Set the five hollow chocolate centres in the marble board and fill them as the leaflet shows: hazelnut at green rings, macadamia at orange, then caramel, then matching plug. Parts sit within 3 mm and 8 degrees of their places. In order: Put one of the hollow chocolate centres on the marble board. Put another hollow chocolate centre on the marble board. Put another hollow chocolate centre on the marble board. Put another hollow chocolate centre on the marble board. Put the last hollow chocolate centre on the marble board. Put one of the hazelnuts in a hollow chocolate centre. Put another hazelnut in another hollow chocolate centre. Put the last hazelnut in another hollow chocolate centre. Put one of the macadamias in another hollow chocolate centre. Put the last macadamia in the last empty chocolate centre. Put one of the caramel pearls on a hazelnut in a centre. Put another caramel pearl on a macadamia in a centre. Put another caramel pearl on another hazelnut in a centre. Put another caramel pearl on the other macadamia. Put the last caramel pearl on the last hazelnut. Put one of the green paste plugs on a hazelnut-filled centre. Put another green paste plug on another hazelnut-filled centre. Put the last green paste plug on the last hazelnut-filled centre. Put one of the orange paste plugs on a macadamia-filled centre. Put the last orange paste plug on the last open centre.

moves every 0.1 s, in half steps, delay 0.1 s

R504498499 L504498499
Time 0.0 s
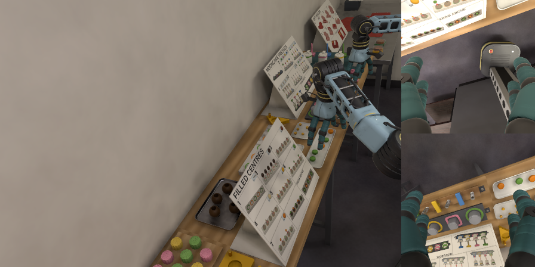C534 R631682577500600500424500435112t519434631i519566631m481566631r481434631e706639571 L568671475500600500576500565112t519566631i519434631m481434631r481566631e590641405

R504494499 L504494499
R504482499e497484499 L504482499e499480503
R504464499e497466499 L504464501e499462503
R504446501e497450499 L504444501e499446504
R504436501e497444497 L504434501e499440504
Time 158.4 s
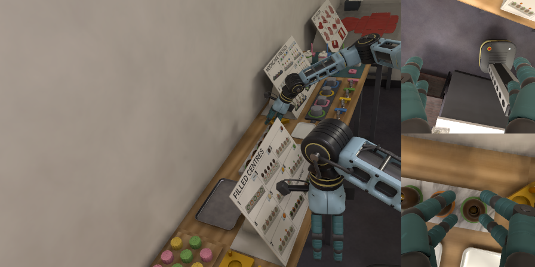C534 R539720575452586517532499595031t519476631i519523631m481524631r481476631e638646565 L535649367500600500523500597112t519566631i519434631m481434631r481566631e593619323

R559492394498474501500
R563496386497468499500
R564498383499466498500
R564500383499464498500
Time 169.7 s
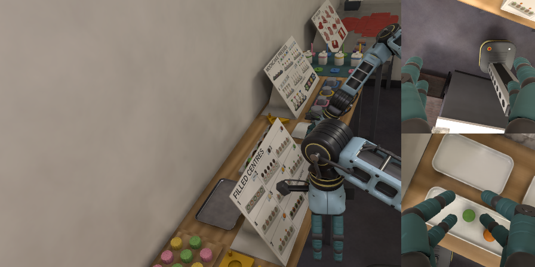C534 R571726534451587505509500600032t519476631i519524631m481524631r481476631e657643566 L535649367500600500523500597112t519566631i519434631m481434631r481566631e593619324

hold
R503514501
R501528502
R501538502
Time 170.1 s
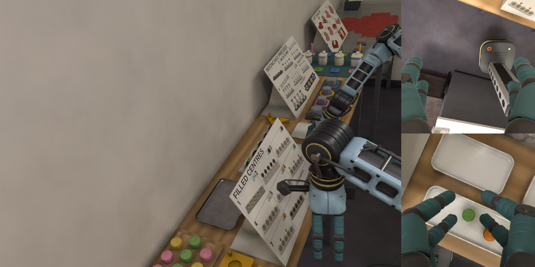C534 R571728534451587505509500600032t519476631i519524631m481524631r481476631e656643566 L535649367500600500523500597112t519566631i519434631m481434631r481566631e593619324

R502538499
R503532501501500502500
R504526499
hold
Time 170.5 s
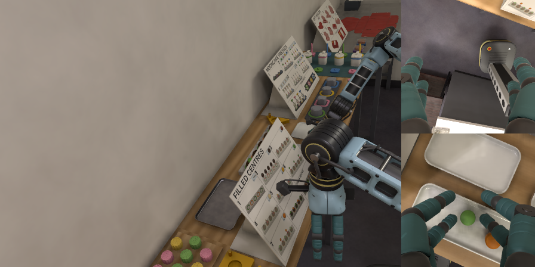C534 R571734535450587505509500600032t519476631i519524631m481524631r481476631e654645566 L535649367500600500523500597112t519566631i519434631m481434631r481566631e593619324

R502508499
hold
hold
hold
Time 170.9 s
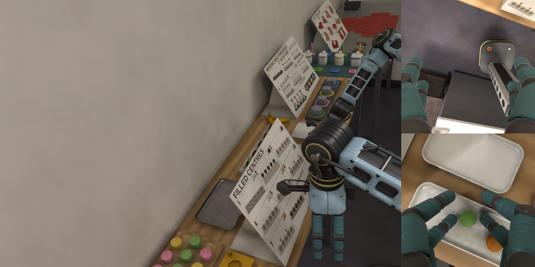C534 R571735535450587505509500600032t519476631i519524631m481524631r481476631e653646566 L535649367500600500523500597112t519566631i519434631m481434631r481566631e593619324

R502498499t500506500i500496501m500495500r500504501
hold
Ri500495500m500495500r500504500
Rt500502499i500498499m500498499
Rt500504498i500494498m500494498r500506498
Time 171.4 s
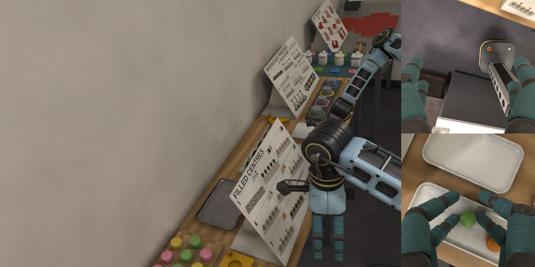C534 R571735534450587505509500600021t519482631i519520631m481519631r481480631e653646566 L535649367500600500523500597112t519566631i519434631m481434631r481566631e593619324

Rt500501500i500499500m500499500r500501500
Rt500503500i500495499m500495499r500505499
Rt500502500
hold
Rt500498500i500501501m500499500r500501500
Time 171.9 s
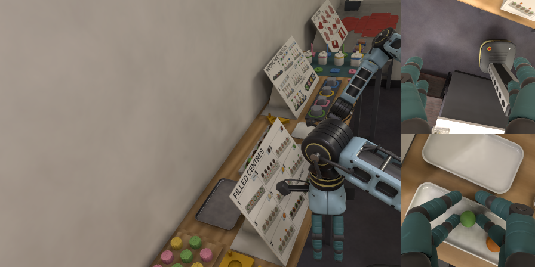C534 R571735534450587505509500600013t519486630i519515630m481518631r481482631e653646566 L535649367500600500523500597112t519566631i519434631m481434631r481566631e593619324

Rr500501500
R502488499t500497501m500499501r500502500
R502468499
R492442503
R475420508
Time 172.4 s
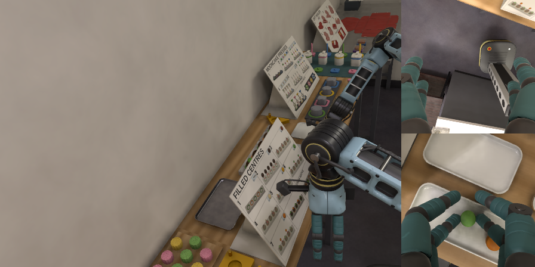C534 R571732534450587505509500600018t519483631i519516631m481518632r481482631e655644566 L535649367500600500523500597112t519566631i519434631m481434631r481566631e593619324

R447420518m500498499r500503500
R415436531m500497499
R388460538e430512500
R373478543m500497499e410514496
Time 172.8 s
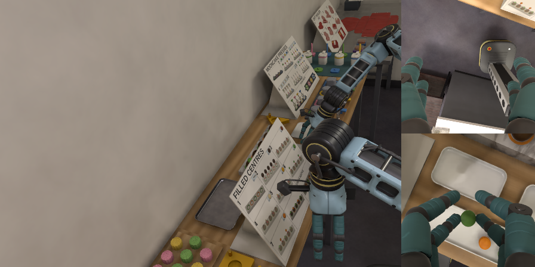C534 R562721538450587505509499600018t519483631i519517631m481518632r481482632e651644566 L536649367500600500523500597112t519566631i519434631m481434631r481566631e593619324

R369488544e404520490
R369494544r500503499e399520483
R371496543m500497499e397520476
R375498542
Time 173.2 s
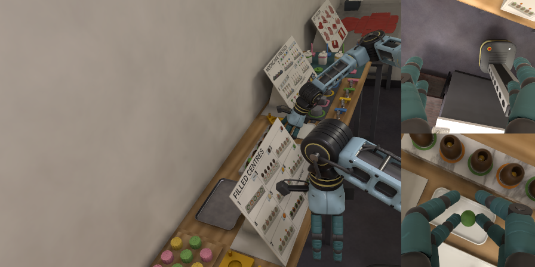C534 R540719545451587504509500600018t519483631i519517631m481518632r481482632e634647564 L535649367500600500523500597112t519566631i519434631m481434631r481566631e593619323

R386498538501502502500
R408498533m500497498r500503498
R434498524
hold
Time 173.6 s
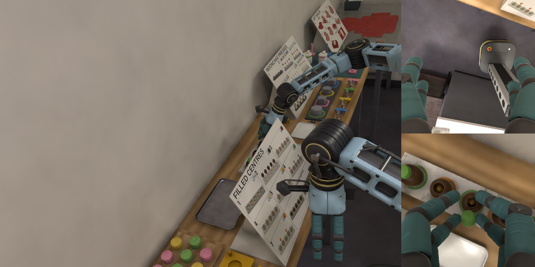C534 R521719551451587504509501600018t519483631i519517631m481518631r481483631e621649559 L535649367500600500523500597112t519566631i519434631m481434631r481566631e593619323

R487498506m500496499
R499498503501500502500
hold
hold
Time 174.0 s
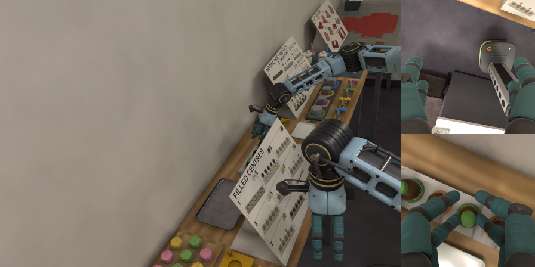C534 R518718553450587504510500600018t519483631i519517631m481517631r481482631e619650558 L535649367500600500523500597112t519566631i519434631m481434631r481566631e594619323

hold
Rm500497500
hold
R504504501
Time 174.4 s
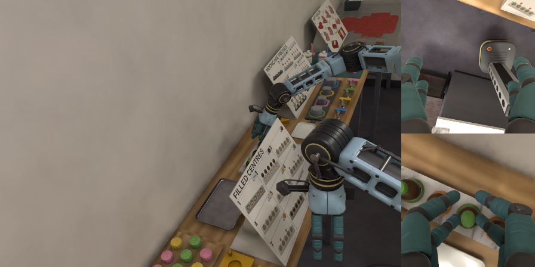C534 R518719553450587504510500600018t519483631i519517631m481517631r481482631e619650558 L535649367500600500523500597112t519566631i519434631m481434631r481566631e593619323

R508514499r500504500
R508522499
R508524499
R506522500
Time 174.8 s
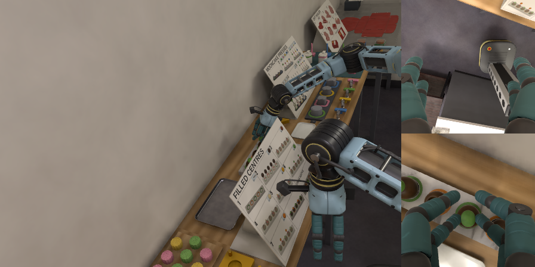C534 R519722553450587504509500600018t519483631i519517631m481517631r481483632e619651558 L535649367500600500523500597112t519566631i519434631m481434631r481566631e593619323

R506520500
R504514501
hold
Rm500496499
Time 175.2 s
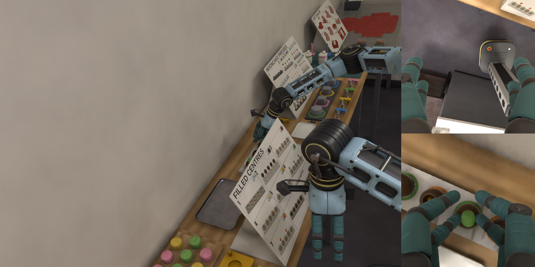C534 R519724553450587504510500600018t519483631i519517631m481517631r481483632e619652558 L535649367500600500523500597112t519566631i519434631m481434631r481566631e593619323

Rr500503498
Rm500496498
hold
hold
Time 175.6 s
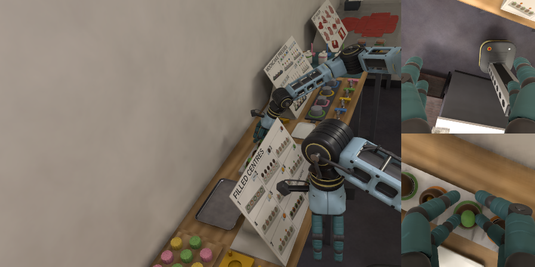C534 R519724553450587505510500600018t519483631i519517631m481517631r481483631e619652558 L535649367500600500523500597112t519566631i519434631m481434631r481566631e593619323

Rm500497499r500504499
Rt500493500i500508500m500504499r500497499
R502498499m500506499r500495499
Rm500507500r500494500
Rt500498500i500503500
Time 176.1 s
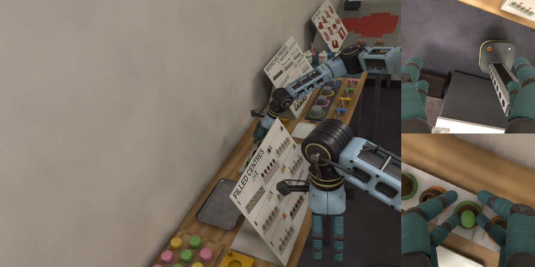C534 R519724553450587504510500600030t519477631i519523631m481520630r481480630e619652558 L535649367500600500523500597112t519566631i519434631m481434631r481566631e593619323

hold
Rm500501501
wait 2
R513484500
R527470499503502501500
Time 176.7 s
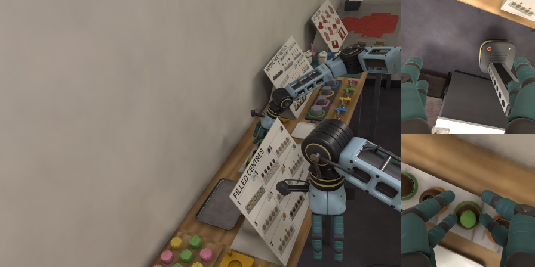C534 R520724553450587504509500600032t519476631i519524631m481524631r481477631e620652558 L535649367500600500523500597112t519566631i519434631m481434631r481566631e593619323

R557466500
R589470500500504500500
R614482500500506500500
R629490501500508500500
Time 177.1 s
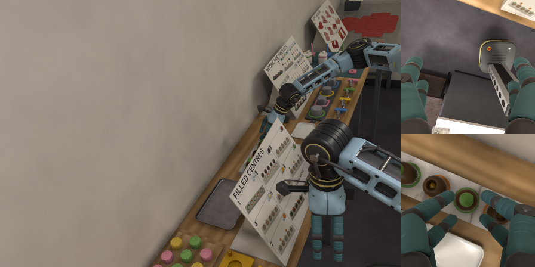C534 R531719553450586507512499599032t519476631i519524631m481524631r481477631e631648563 L535649367500600500523500597112t519566631i519434631m481434631r481566631e593619323

R635496499499510498500
R637500500499512498500
R637500498499512498500
R639500498499512498500
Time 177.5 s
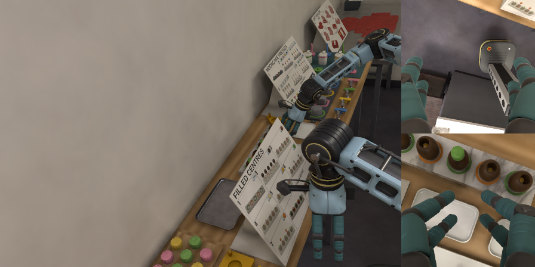C534 R553719553450586510518499598032t519476631i519524631m481524631r481477631e650643566 L535649367500600500523500597112t519566631i519434631m481434631r481566631e593619324

R639502498497512499500
R637504498497510499500
R633514500499510498500e599460480
R622524499499508498500e587466475
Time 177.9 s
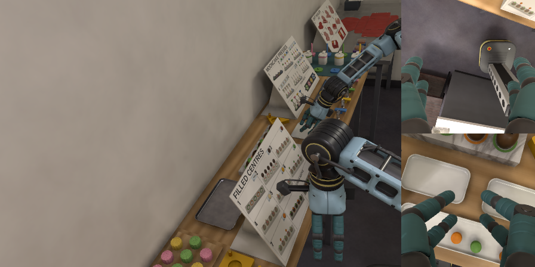C534 R576719553451586513524499597032t519476631i519524631m481524631r481477631e668636564 L535649367500600500523500597112t519566631i519434631m481434631r481566631e593619324

R590536499
R559544499
R529536499
R515522499
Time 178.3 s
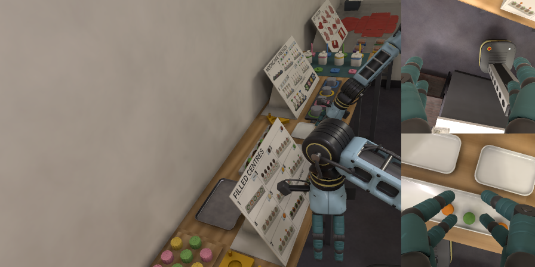C534 R587725552451586514526500597032t519476631i519524631m481524631r481477631e674634562 L535649367500600500523500597112t519566631i519434631m481434631r481566631e593618324

hold
hold
hold
hold
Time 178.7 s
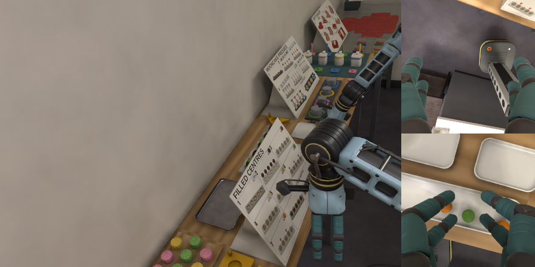C534 R588726552452586514526500597032t519476631i519524631m481524631r481477631e674634562 L535649367500600500523500597112t519566631i519434631m481434631r481566631e593619324

R503512501500502500500
R503526501
R503536501
R502538499
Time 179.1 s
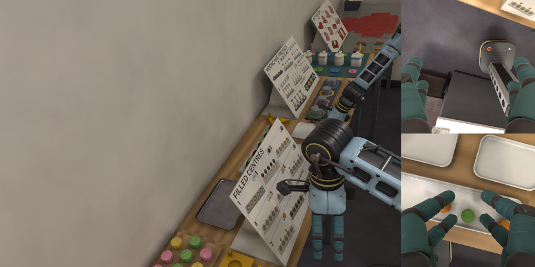C534 R588730553452586514527500596032t519476631i519524631m481524631r481477631e672635563 L535649367500600500523500597112t519566631i519434631m481434631r481566631e593618324

R502532499
R502524499
R502514499
hold
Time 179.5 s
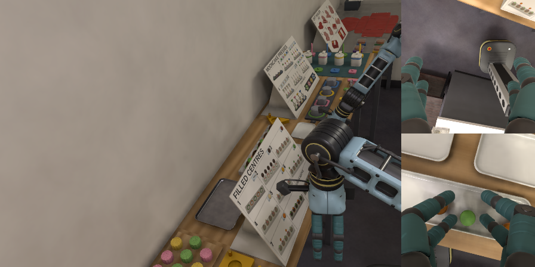C534 R588734553452586514527500596032t519476631i519524631m481524631r481477631e670637564 L535649367500600500523500597112t519566631i519434631m481434631r481566631e593619324

R502502499
hold
hold
Rt500506500i500495500m500495500r500504501
hold
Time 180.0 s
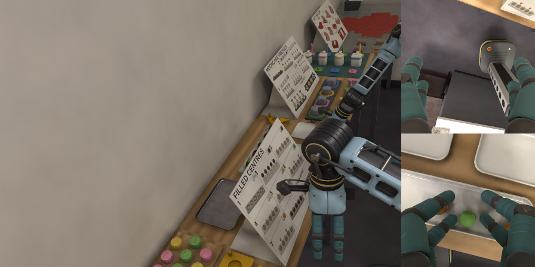C534 R588735553452586514527500596031t519477631i519523631m481523631r481477631e669637564 L535649367500600500523500597112t519566631i519434631m481434631r481566631e593619324

Rt500506500i500495500m500495500r500504500
Rt500502499m500497499
Rt500504498i500494498m500494498r500506498
Rt500502499i500497499m500497499r500503499
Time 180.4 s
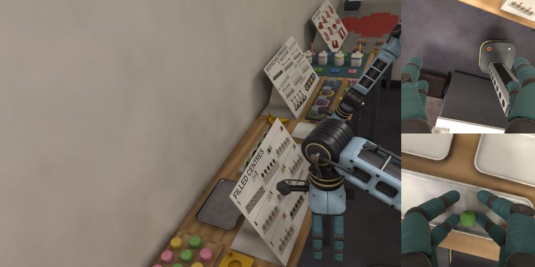C534 R588735553452586514527500596019t519483630i519518631m481518631r481481631e669637564 L535649367500600500523500597112t519566631i519434631m481434631r481566631e593619324

Rt500503500i500496499m500495499r500505499
Rt500502500
hold
Rt500498501i500502501m500500501r500501500
Rt500497501
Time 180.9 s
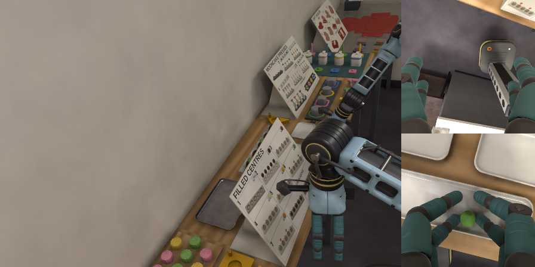C534 R588735553452586514527500596013t519485630i519515630m481518631r481482631e669637564 L535649367500600500523500597112t519566631i519434631m481434631r481566631e593619324

Rr500502500
Rm500499500
R502496499m500498499
R502480499r500502500
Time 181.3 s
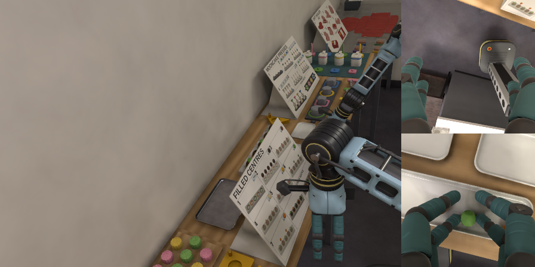C534 R588735553452586514527500596018t519483631i519517631m481519632r481482631e670637564 L535649367500600500523500597112t519566631i519434631m481434631r481566631e593619324

R500460500
R489434506500502500500m500498499r500503500
R475422513
R446428529498502501500m500497499
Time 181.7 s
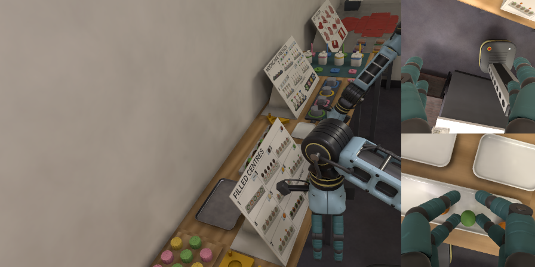C534 R587726554452587514528499596018t519483631i519517631m481518631r481482632e673634563 L535649367500600500523500597112t519566631i519434631m481434631r481566631e593618324

R420444544498504501500r500503499
R400466555
R391480560500506500500m500497500
R388490561500506500500
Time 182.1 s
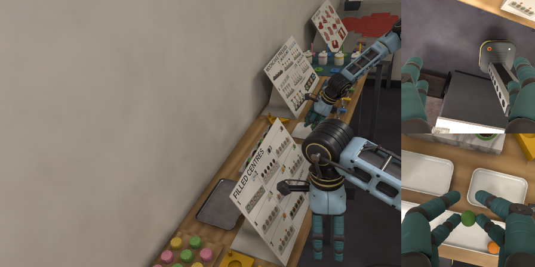C534 R572719562453587514530500596018t519483631i519517631m481518631r481483632e666637565 L535649367500600500523500597112t519566631i519434631m481434631r481566631e593618324

R388494561500508500500
R388496561m500496499r500503498
R389498560501506502500
R391498560501506502500e403526495
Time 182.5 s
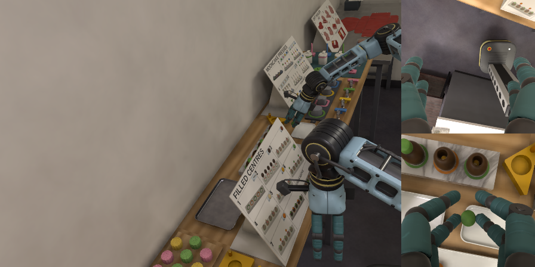C534 R553719572454587515533501594018t519483631i519517631m481518632r481483631e650643567 L535649367500600500523500597112t519566631i519434631m481434631r481566631e593619324

R398498555503506501500
R415498548
R432498537
R460498524
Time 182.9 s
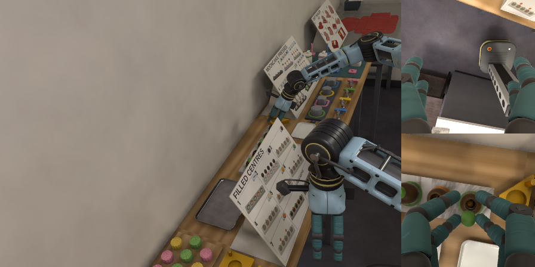C534 R538719580454587516535501594018t519483631i519517631m481518631r481483631e636646565 L535649367500600500523500597112t519566631i519434631m481434631r481566631e593619323

hold
hold
Rr500503500
Rm500496498
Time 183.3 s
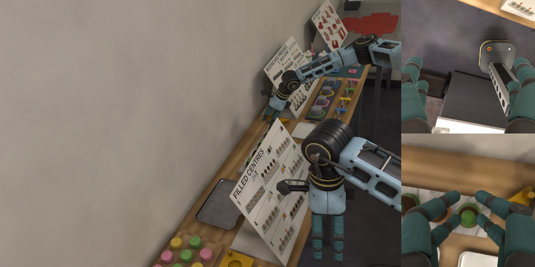C534 R535718582454587517535500594018t519483631i519517631m481518631r481483631e633647564 L535649367500600500523500597112t519566631i519434631m481434631r481566631e593619323

hold
hold
Rr500504499
hold
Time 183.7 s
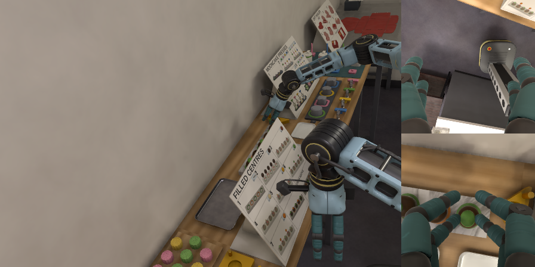C534 R535719582454587517535500594018t519483631i519517631m481517631r481482631e633647564 L535649367500600500523500597112t519566631i519434631m481434631r481566631e593619323

hold
R504504499
R508514497501500502500m500497500
R509522497
R508524499
R506524500
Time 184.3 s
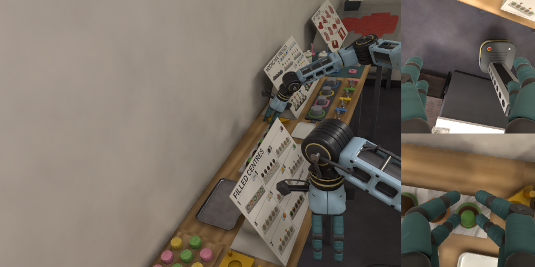C534 R536721582453587518535500594018t519483631i519517631m481517631r481482631e634648564 L535649367500600500523500597112t519566631i519434631m481434631r481566631e593619323

R504520501m500497499r500504498
R502514499
R502506499
Rr500504499
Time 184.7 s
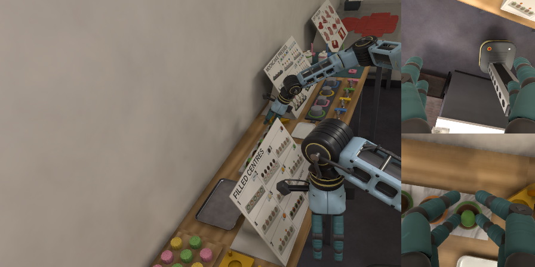C534 R536724582453587517535500594018t519483631i519517631m481517631r481483631e633649564 L535649367500600500523500597112t519566631i519434631m481434631r481566631e593619323

hold
hold
hold
Rt500493500i500507500m500504499r500497499
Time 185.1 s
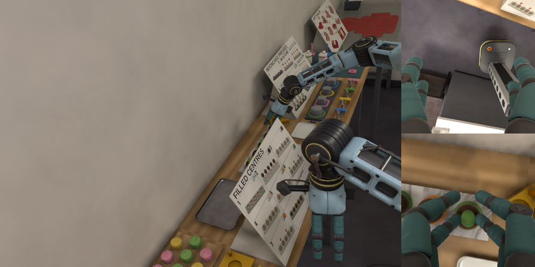C534 R536724582453587518535500594018t519483631i519517631m481517631r481483631e633649564 L535649367500600500523500597112t519566631i519434631m481434631r481566631e593619323

Rm500506499r500495499
Rm500506499r500494500
Ri500503500
Rm500502501r500497501
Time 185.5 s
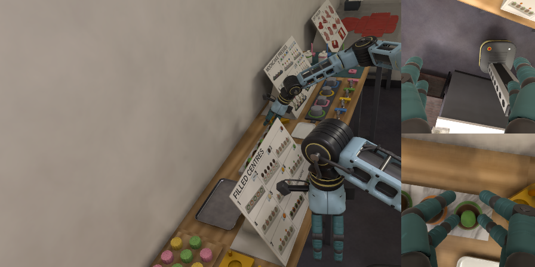C534 R536724582453587518535500594031t519476631i519523631m481522630r481478630e633649564 L535649367500600500523500597112t519566631i519434631m481434631r481566631e593619323

Rm500501501
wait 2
R510484492
R523470482
R546464461500496500500
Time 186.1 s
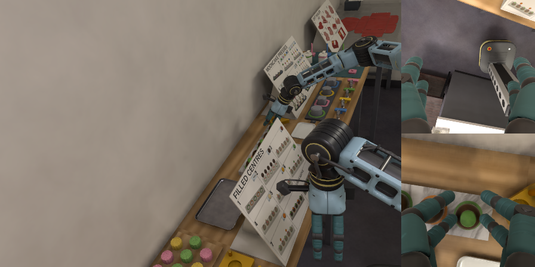C534 R537723581453587518535500594032t519476631i519524631m481524631r481476631e635648564 L535649367500600500523500597112t519566631i519434631m481434631r481566631e593619323

R571470440500494500500
R591480425500490500500
R602490415500488500500
R605496412500486500500
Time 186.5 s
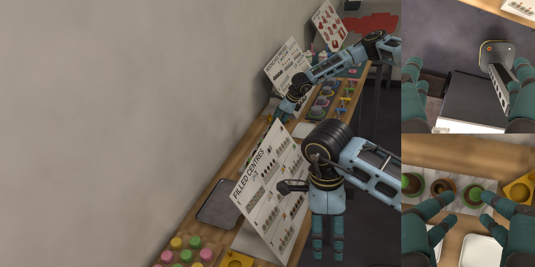C534 R548719572452586517532499595032t519476631i519524631m481524631r481476631e648644566 L535649367500600500523500597112t519566631i519434631m481434631r481566631e593619323

R607500409499486498500
R606500407497486499500
R608504407497486499500
R605512410497486499500
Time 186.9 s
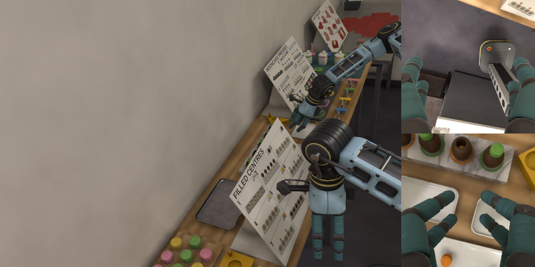C534 R565719557451586514525499597032t519476631i519524631m481524631r481476631e661639566 L535649367500600500523500597112t519566631i519434631m481434631r481566631e593619324

R597522419497488499500
R574536437497492499500
R547544459
R525536479
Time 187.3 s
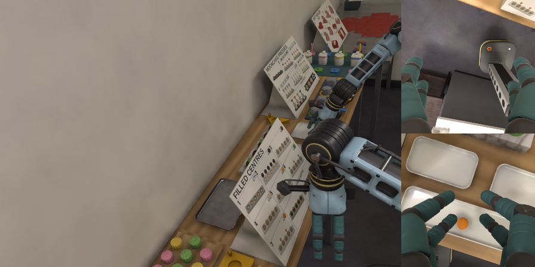C534 R579723545450586510519499598032t519476631i519524631m481524631r481476631e667636564 L535649367500600500523500597112t519566631i519434631m481434631r481566631e593619324

R511520490500498500500
R505508496500498500500
hold
hold
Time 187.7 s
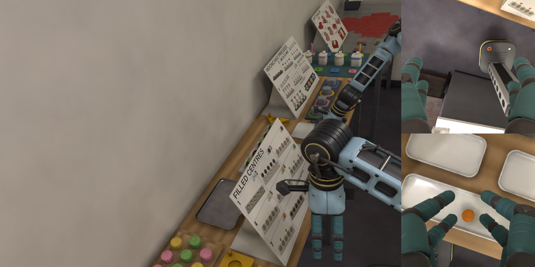C534 R581726543450586510518500598032t519476631i519524631m481524631r481476631e667637565 L535649367500600500523500597112t519566631i519434631m481434631r481566631e593619324

hold
R500512500
R501526502
R501536502499500498500
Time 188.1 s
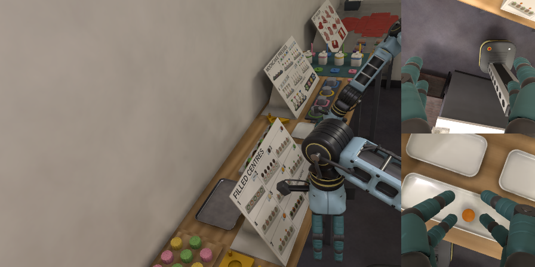C534 R581727543450586509518500598032t519476631i519524631m481524631r481476631e666638565 L535649367500600500523500597112t519566631i519434631m481434631r481566631e593619324

R501536502
R502532499
R502526499
R504516499
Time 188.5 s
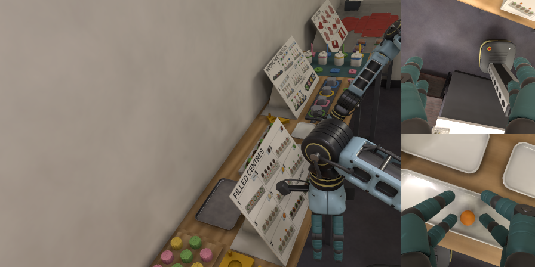C534 R581733543451587509518500598032t519476631i519524631m481524631r481476631e663640565 L535649367500600500523500597112t519566631i519434631m481434631r481566631e593619324

hold
hold
hold
hold
hold
